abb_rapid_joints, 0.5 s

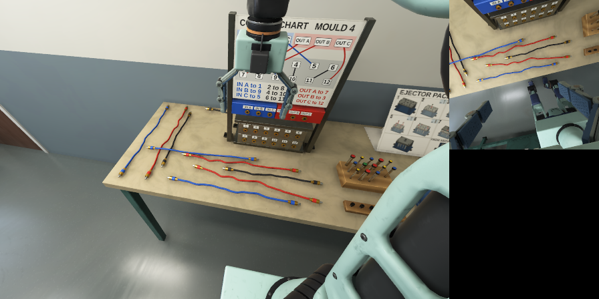R joints -41 3 -20 94 1 83 21, 406 149 404, 0 0 -100, 0 -100 0, 138. Torso joints 409. Base. Head 10 47. Camera -2 149 695, 67 12 -73, 18 -98 0
MoveAbsJ [-41.0,3.1,-20.4,93.8,1.1,83.3,20.6], vmax, fine, tool0;
g_MoveTo 138.0;
Set_torso [408.6];
Set_base [0.0,0.0,0.0];
Set_head [10.2,46.9];

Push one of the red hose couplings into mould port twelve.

MoveAbsJ [-39.0,3.9,-21.8,98.5,0.7,76.6,22.1], vmax, fine, tool0;
g_MoveTo 98.0;
